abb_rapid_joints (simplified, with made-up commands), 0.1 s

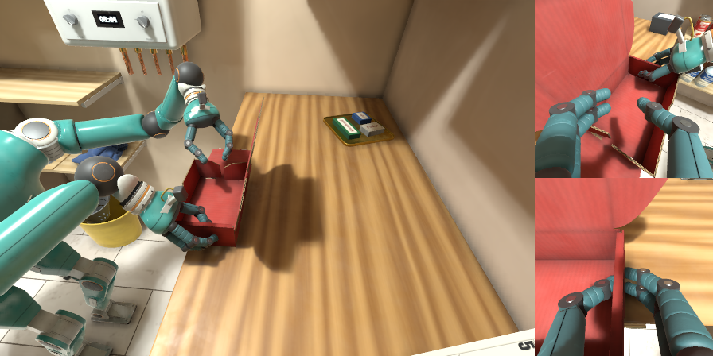R joints 133 45 -74 87 -119 79 -23, 697 -3 35, 71 7 -70, 12 -99 2, 3, tips 0 -14 144, 12 6 146, -12 5 145. L joints 97 60 -10 83 92 -83 71, 665 173 119, 44 -72 -54, -85 -52 0, 36, tips 0 27 146, 12 -26 147, -12 -26 147. Torso joints 282. Base. Camera 862 -304 492, -10 74 -66, 99 14 1
T_ROB_R: MoveAbsJ [133.1,45.3,-74.4,87.0,-118.5,78.8,-23.1], v10, fine, tool0;
T_ROB_R: g_MoveTo 3.1;
T_ROB_R: Set_thumb [0.0,-14.5,144.4];
T_ROB_R: Set_index [11.5,6.3,145.6];
T_ROB_R: Set_middle [-11.5,5.2,145.3];
T_ROB_L: MoveAbsJ [97.4,60.1,-10.4,83.4,92.0,-83.5,71.1], v10, fine, tool0;
T_ROB_L: g_MoveTo 35.7;
T_ROB_L: Set_thumb [0.0,26.9,145.6];
T_ROB_L: Set_index [11.5,-26.1,146.7];
T_ROB_L: Set_middle [-11.5,-25.8,146.6];
Set_torso [281.9];
Set_base [0.0,0.0,0.0];

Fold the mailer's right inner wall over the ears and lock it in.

T_ROB_R: MoveAbsJ [133.1,45.2,-74.4,86.9,-118.5,78.8,-23.2], v10, fine, tool0;
T_ROB_R: g_MoveTo 0.0;
T_ROB_R: Set_thumb [0.0,13.7,128.2];
T_ROB_R: Set_index [11.5,-15.5,133.9];
T_ROB_R: Set_middle [-11.5,-15.4,133.7];
T_ROB_L: MoveAbsJ [90.4,64.0,-3.7,83.1,97.8,-84.6,64.8], v300, fine, tool0;
T_ROB_L: g_MoveTo 36.0;
T_ROB_L: Set_thumb [0.0,26.6,145.5];
T_ROB_L: Set_index [11.5,-26.2,146.6];
T_ROB_L: Set_middle [-11.5,-25.9,146.5];
Set_base [0.0,-0.1,0.0];
